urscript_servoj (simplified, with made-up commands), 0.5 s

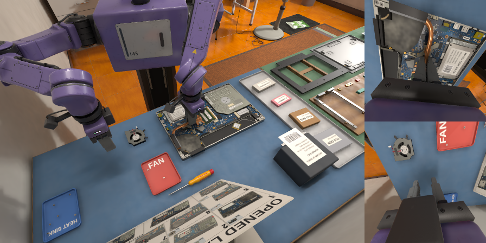R joints 102 36 89 93 -41 -117 -16, 520 -130 923, -1 0 -100, 92 38 -1, 32. L joints 155 2 21 122 -7 -43 158, 410 135 841, 0 0 -100, -91 -41 0, 7. Torso joints 633. Base. Camera 848 76 1390, -62 4 -78, 11 99 -4
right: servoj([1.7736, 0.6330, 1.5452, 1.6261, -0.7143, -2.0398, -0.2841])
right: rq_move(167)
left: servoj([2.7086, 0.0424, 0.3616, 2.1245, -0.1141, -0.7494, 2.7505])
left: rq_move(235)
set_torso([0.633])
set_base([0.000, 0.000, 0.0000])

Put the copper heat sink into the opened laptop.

right: servoj([1.7770, 0.6325, 1.5459, 1.6253, -0.7097, -2.0426, -0.2828])
left: servoj([2.7102, -0.0093, 0.3364, 2.1364, -0.0613, -0.6900, 2.7073])
left: rq_move(242)
set_torso([0.631])
set_base([0.000, 0.000, -0.0003])
